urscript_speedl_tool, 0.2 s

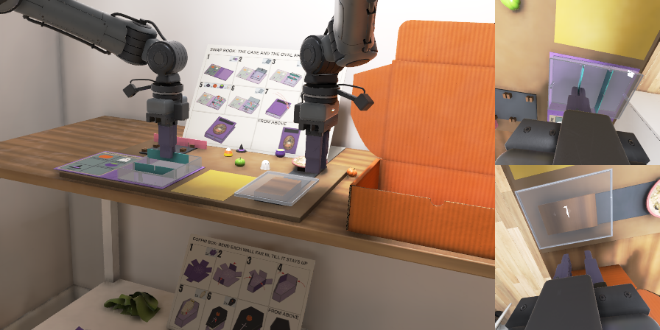R 142 289 1027, 0 100 0, 41 0 91, 28. L -168 319 1196, 0 100 0, -41 0 -91, 1. Base. Camera 376, 1 28 96, 100 -3 0

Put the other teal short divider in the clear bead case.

speedl(in_tool([0.000, 0.000, 0.000, 0.00, 0.00, 0.00]), a=5) # right
rq_move(178) # right
speedl(in_tool([0.001, 0.003, 0.028, 0.00, 0.00, 0.00]), a=5) # left
rq_move(254) # left
set_base([0.000, 0.000, 0.00])
